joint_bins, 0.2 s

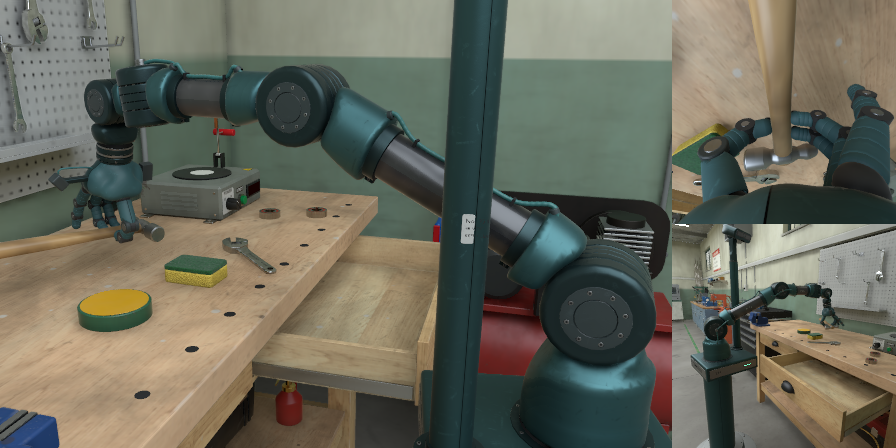R joints -72 56 42 12 70 9, 298 758 232, 13 17 -98, 61 77 21, 17, tips 0 -22 129, 35 78 145, 12 13 129, -12 14 130, -35 89 140. Camera -709 246 562, 95 10 -28, 11 -99 1

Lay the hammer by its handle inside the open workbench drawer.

128 127 130 127 127 129 5 128 129 127 128 128 128 128 128 128 128 128 128 128 127 128
